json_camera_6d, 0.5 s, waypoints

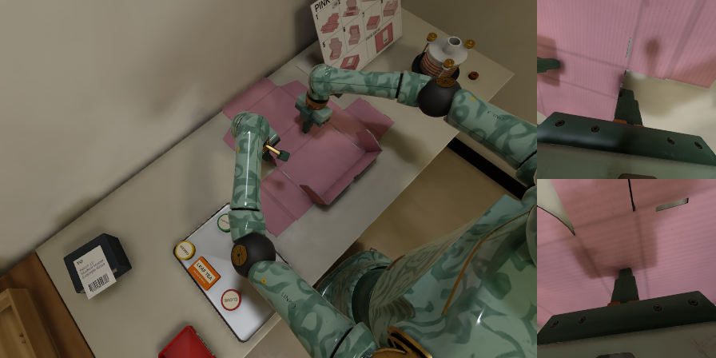R 130 -172 947, -12 51 85, 68 66 -30, 0. L -8 -68 853, 17 24 96, -71 70 -5, 0. Base. Camera 827, -3 -39 -92
{"right": {"position": [0.130, -0.172, 0.947], "rotation": [0.720, -0.550, 0.424, 0.684, 0.664, -0.302], "gripper": 0.000}, "left": {"position": [-0.008, -0.068, 0.853], "rotation": [0.685, 0.668, -0.291, -0.708, 0.705, -0.048], "gripper": 0.000}, "base": [0.000, 0.000, 0.000]}

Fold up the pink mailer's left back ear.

{"right": {"position": [0.130, -0.168, 0.952], "rotation": [0.719, -0.548, 0.427, 0.685, 0.663, -0.303], "gripper": 0.000}, "left": {"position": [0.031, -0.090, 0.896], "rotation": [0.685, 0.668, -0.291, -0.707, 0.705, -0.047], "gripper": 0.000}, "base": [0.000, 0.000, 0.000]}
